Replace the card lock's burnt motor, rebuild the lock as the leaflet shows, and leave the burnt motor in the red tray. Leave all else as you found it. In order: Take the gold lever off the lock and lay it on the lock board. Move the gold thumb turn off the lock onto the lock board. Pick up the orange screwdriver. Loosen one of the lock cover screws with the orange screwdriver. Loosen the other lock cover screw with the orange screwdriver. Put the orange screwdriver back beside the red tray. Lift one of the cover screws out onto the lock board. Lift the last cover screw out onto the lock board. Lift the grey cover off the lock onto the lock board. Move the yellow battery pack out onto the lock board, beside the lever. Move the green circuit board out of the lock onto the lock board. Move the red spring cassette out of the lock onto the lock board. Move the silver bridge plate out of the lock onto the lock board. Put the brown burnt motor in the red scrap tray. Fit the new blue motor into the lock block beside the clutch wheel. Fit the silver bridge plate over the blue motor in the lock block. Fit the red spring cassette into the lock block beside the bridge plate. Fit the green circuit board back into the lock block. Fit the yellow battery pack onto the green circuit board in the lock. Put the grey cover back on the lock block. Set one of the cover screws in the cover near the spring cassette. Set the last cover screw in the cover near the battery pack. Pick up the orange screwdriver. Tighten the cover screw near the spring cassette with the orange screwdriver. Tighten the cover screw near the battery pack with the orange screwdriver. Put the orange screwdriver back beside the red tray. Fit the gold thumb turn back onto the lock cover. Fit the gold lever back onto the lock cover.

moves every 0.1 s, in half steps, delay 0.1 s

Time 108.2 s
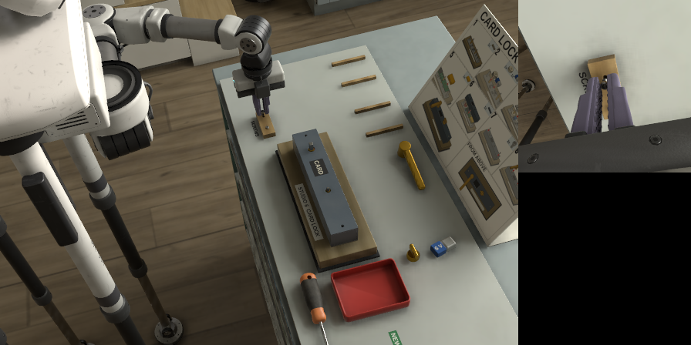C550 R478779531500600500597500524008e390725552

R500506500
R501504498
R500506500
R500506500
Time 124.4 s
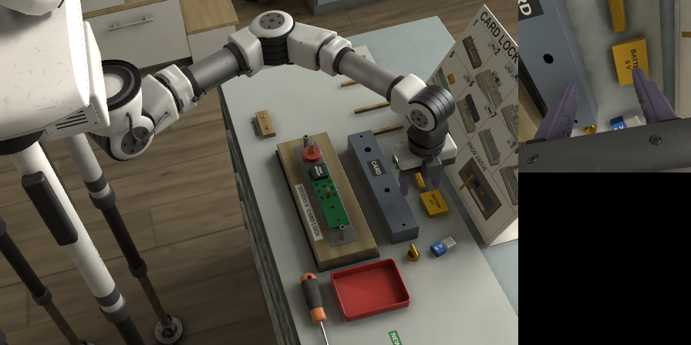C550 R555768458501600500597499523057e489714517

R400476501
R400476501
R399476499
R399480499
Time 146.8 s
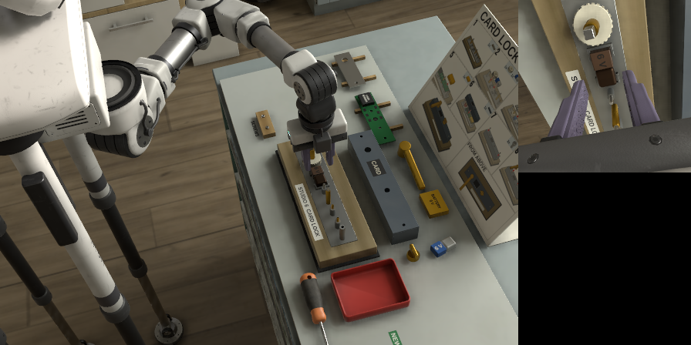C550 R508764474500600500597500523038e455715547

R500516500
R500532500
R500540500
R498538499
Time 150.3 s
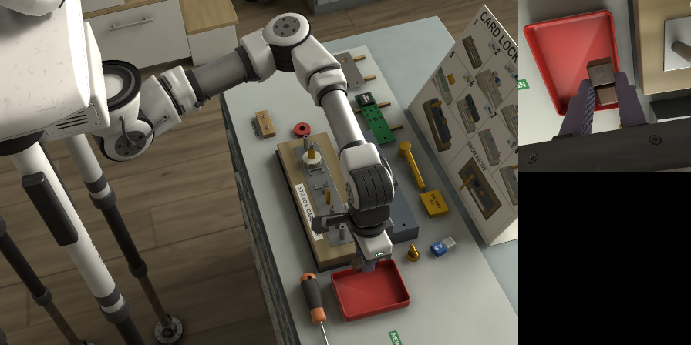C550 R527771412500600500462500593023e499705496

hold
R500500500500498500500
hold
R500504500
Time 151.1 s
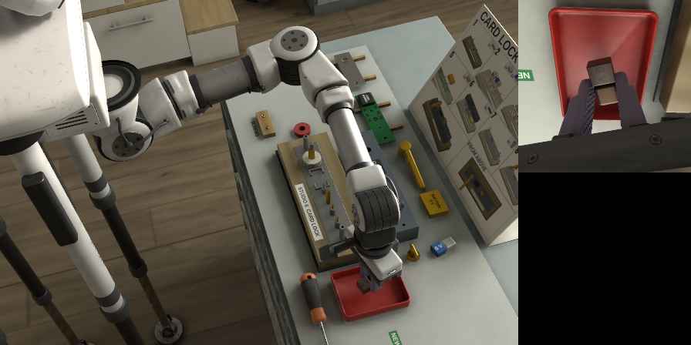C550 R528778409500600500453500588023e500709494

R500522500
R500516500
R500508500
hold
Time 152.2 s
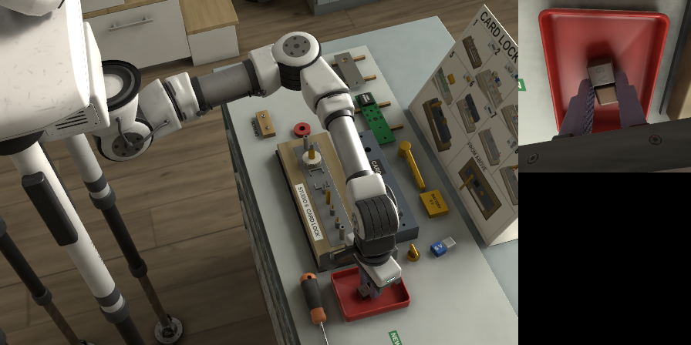C550 R528782409500600499453500588030e500710494

hold
hold
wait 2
R503466503
R512438508
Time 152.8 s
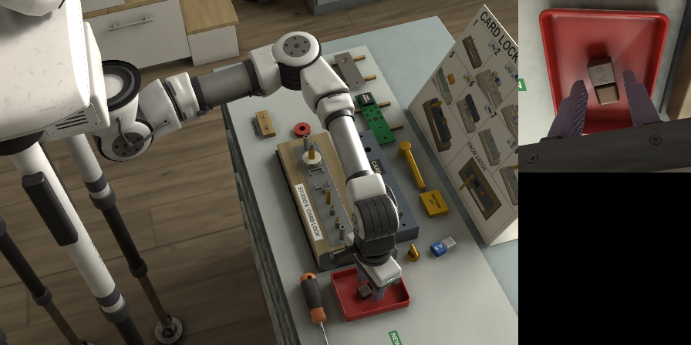C550 R528782409500600500453500588038e500709494

R544448527e495486511
R579476545
R598496557
R602502560
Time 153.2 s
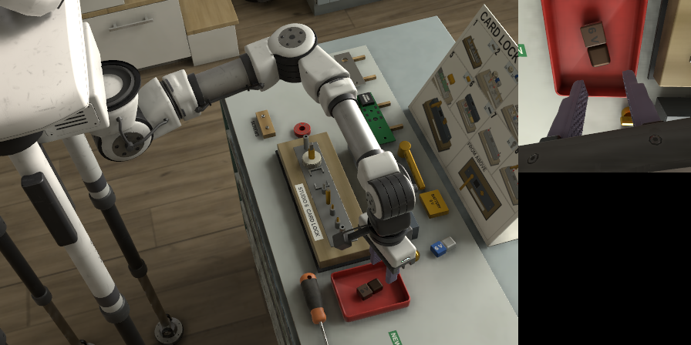C550 R539772415500600499453500588038e499707497

R600504559
R596504556
R586504549
R570504540
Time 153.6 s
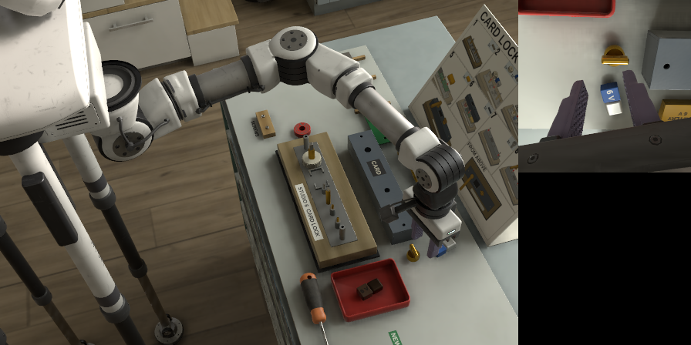C550 R560773428499600499453501588038e500710495

R540502521502500499500
R514502508
hold
hold
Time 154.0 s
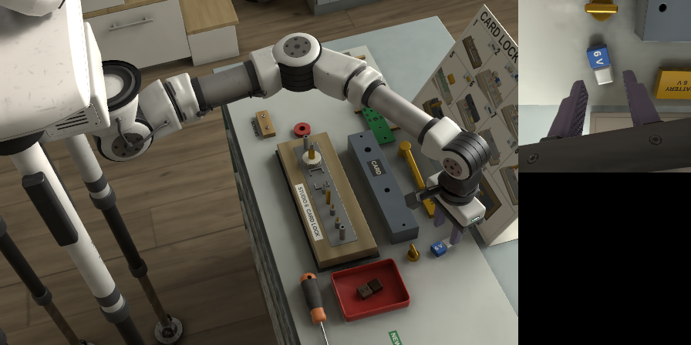C550 R567773432500600500453500588038e501710493

R498518493
R496534491500502500500
R496542491
R499536496
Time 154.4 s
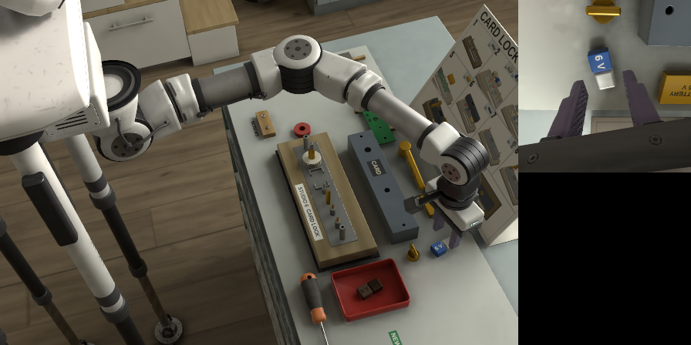C550 R567778431500600500454500589038e501713492

R500528500
R499518502
hold
R500502500
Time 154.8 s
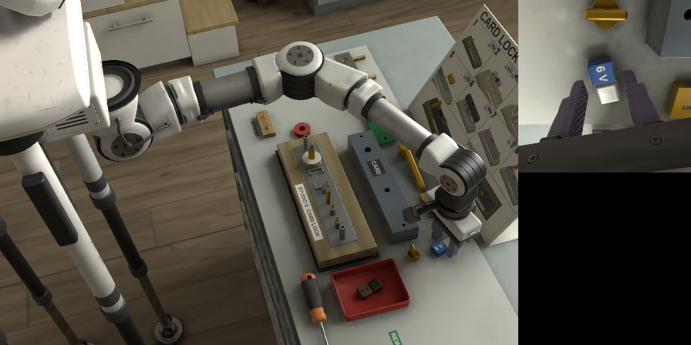C550 R567783431500600500454500589038e501715492

R501500498500500500477
hold
R500500500
hold
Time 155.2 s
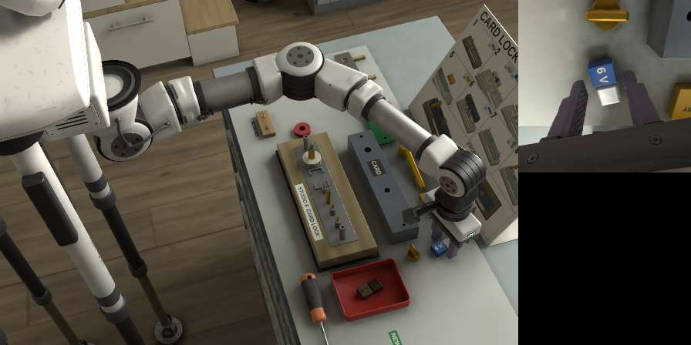C550 R567783430500600500454500589036e501715492

hold
hold
hold
hold
R500472500
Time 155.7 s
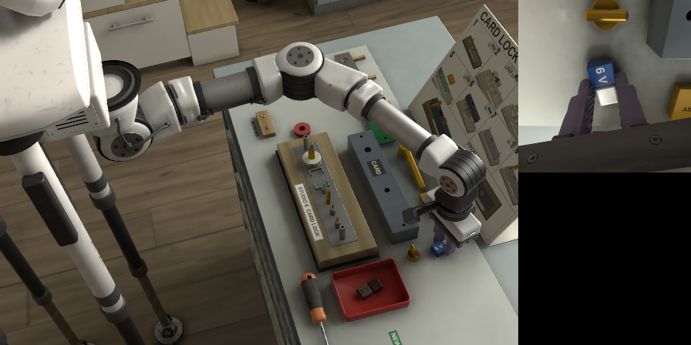C550 R567783431500600500454500589023e501715492

R500440500
R497416503500504500500
R487412511500512500500
R458436530500536500500
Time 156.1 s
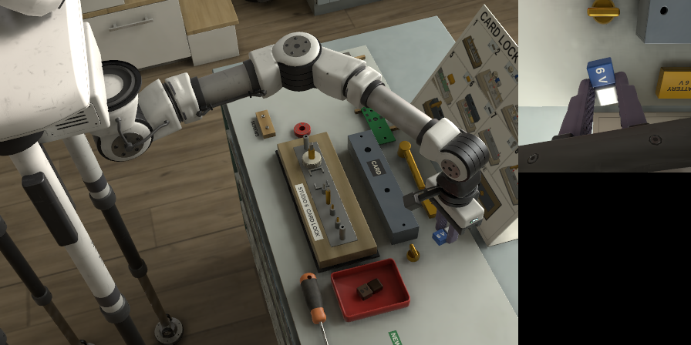C550 R566768431500600500458500591023e500707494

R432468551500560500500
R416488562499572502500
R414492563499576504500e449502594
R412494563499576504500
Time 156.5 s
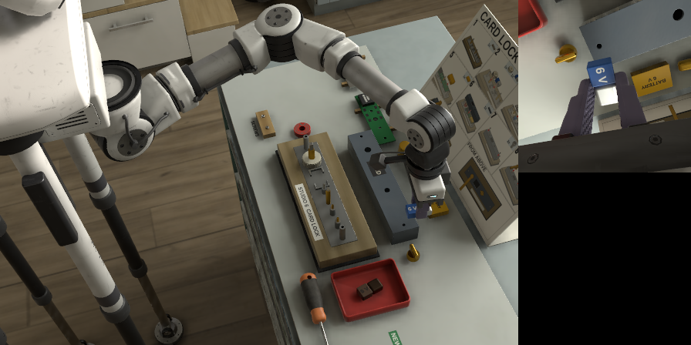C550 R550763443501600500505500600023e491704513

R414494563499576502500
R414494563501576502500
R414494563501576502500
R414494563499576502500
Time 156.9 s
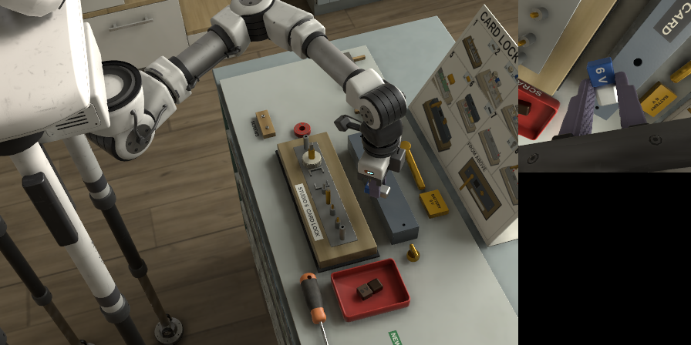C550 R531762457501600500557499582023e477704530

R414494563499576502500
R414494563499576502500e418516564
R417500560499572502500e418520556
R436522544499556502500e434526542
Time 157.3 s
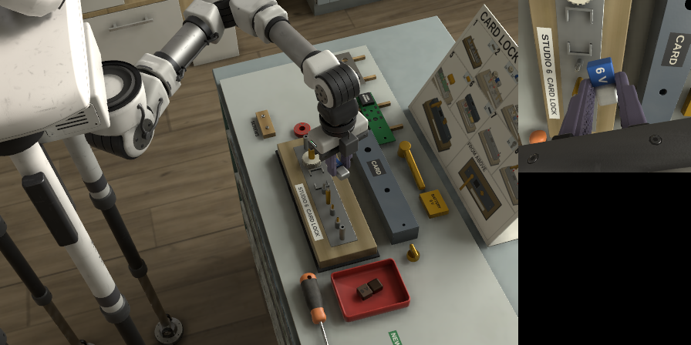C550 R513761470501600500592499540023e460706543

R456546529501538502500e460532524
R479554515501520502500
R493544504
R498526499
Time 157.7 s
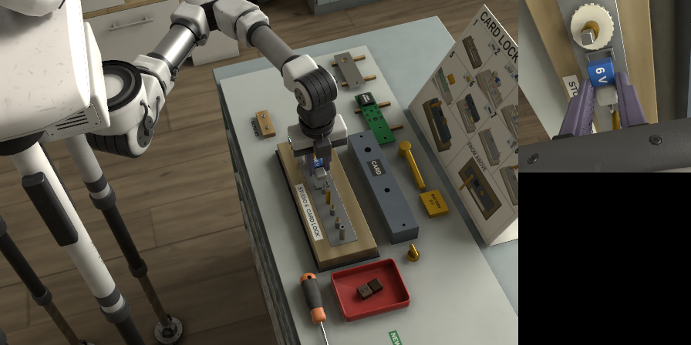C550 R508770474500600500597500523023e454712547

hold
hold
hold
R502500501
R502504501498500499500
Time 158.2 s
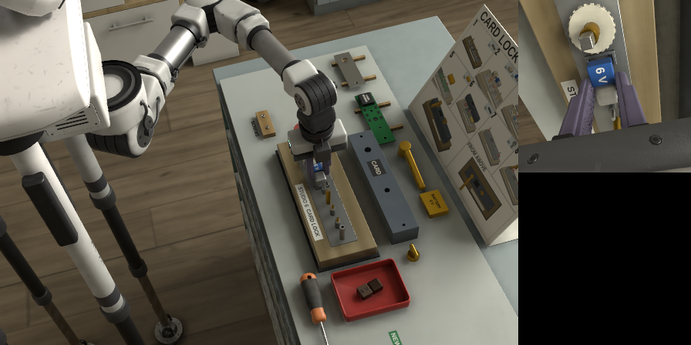C550 R508772474500600500597500523023e454713547

R500506500
R500504500
R500504500
hold
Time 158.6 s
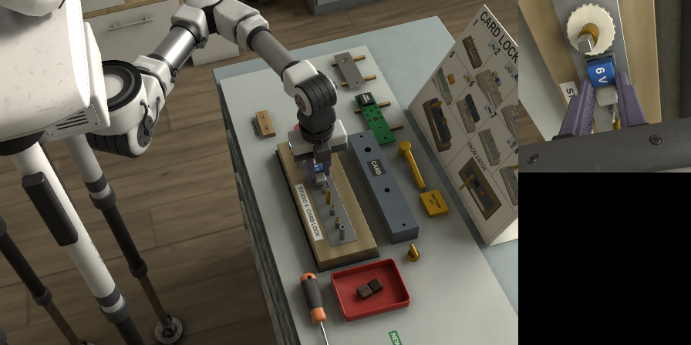C550 R508773474500600500597500523023e454714547

R500504500
R501504498
R501506498
R500508500
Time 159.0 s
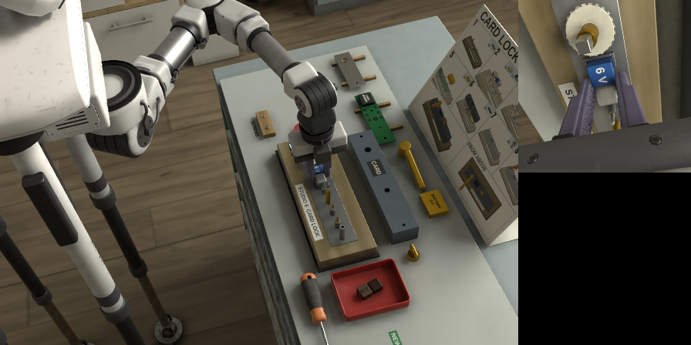C550 R508774474500600500597500523023e454714547

R500508500
R500500500
hold
hold
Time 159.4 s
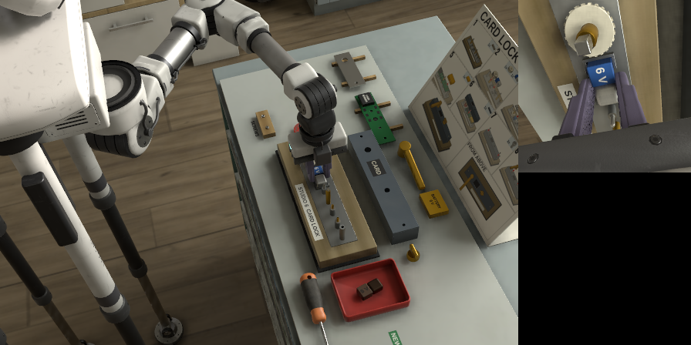C550 R508774474500600499597500523023e454714547

hold
hold
hold
R500500500500500500515
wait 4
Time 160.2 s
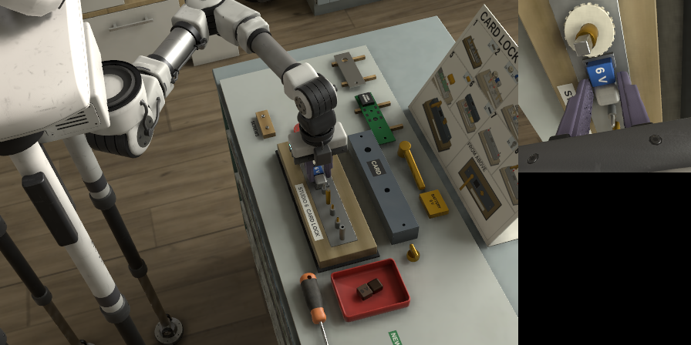C550 R508774474500600499597500523039e454714547

hold
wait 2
R500470506
R504440516500498500503
R512426539
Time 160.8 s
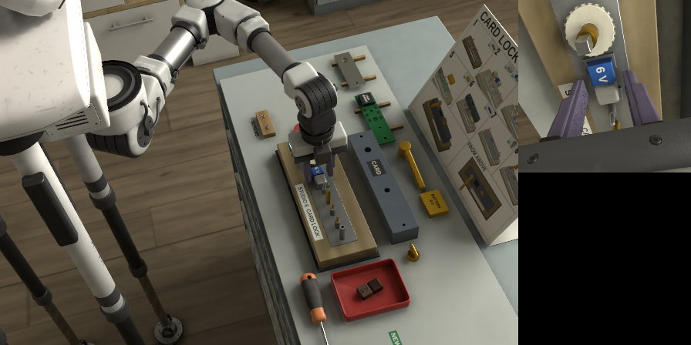C550 R508770475500600499597500523038e453711548

R519434566499500502506
R524460586
R527486597500500500504
R528504601
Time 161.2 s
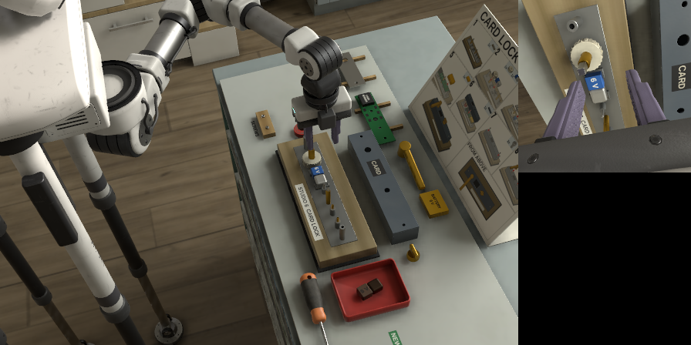C550 R511759487500600499597500524044e446707550

R527512603502500501503
R527516603e470518510
R530518602502500501503
R530518602
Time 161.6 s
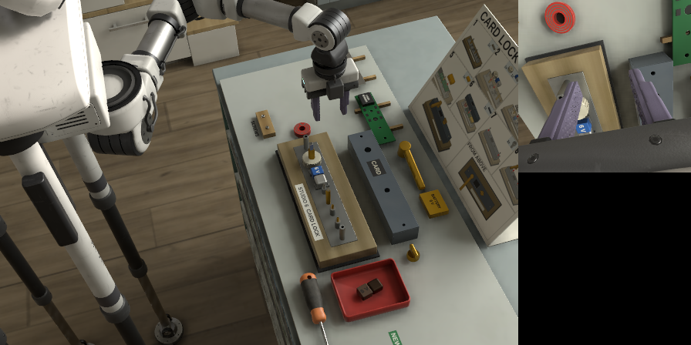C550 R518761512500600499597501524054e437711553

R528516601
R528518601
R528518601
R528518601
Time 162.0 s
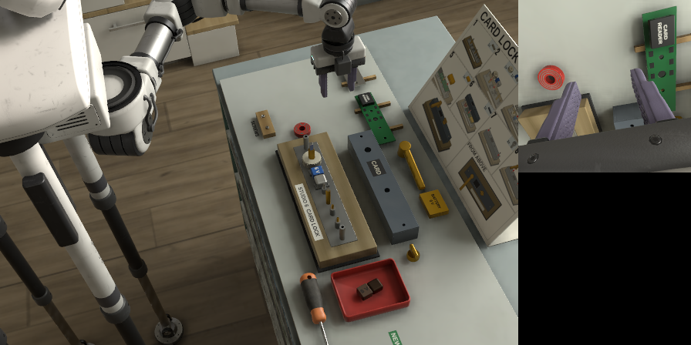C550 R524765533499600499597501524054e436713553

R528516601502500499503
R528516601
R528516599
R526514586
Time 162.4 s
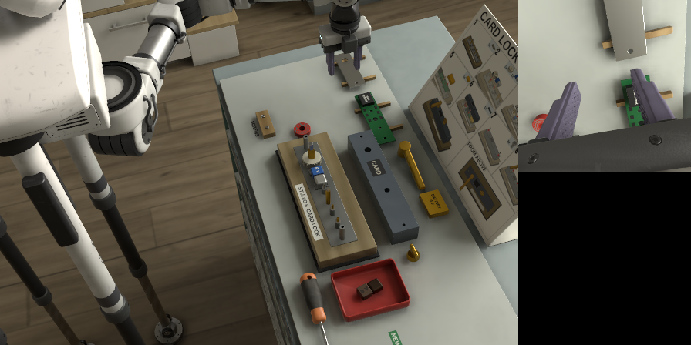C550 R530768555500600499597500524054e440714552

R520512568
R513506537
R505502512
hold
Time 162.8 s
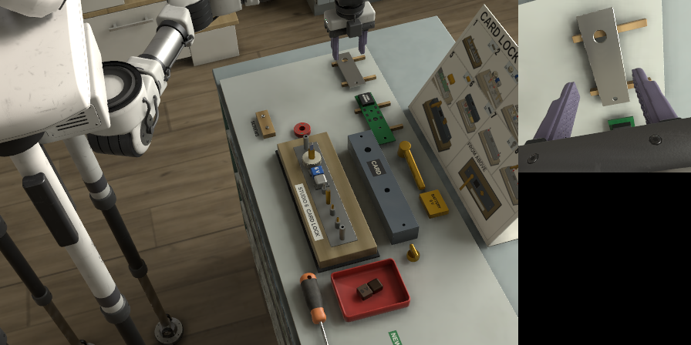C550 R533770567500600499597500524057e444715551

hold
hold
hold
R502524499
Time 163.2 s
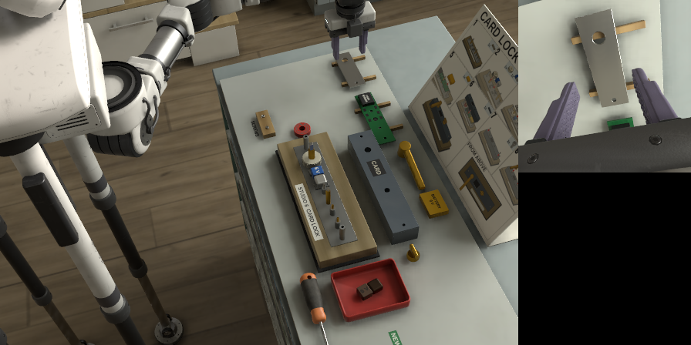C550 R533770567500600500597500524057e444715551

R503548497
R501558496
R501550498
R500536500
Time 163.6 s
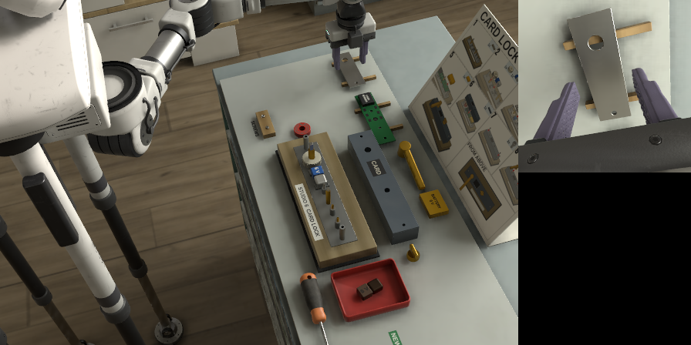C550 R533781566500600500597500524057e444720551

R500524500
hold
hold
hold
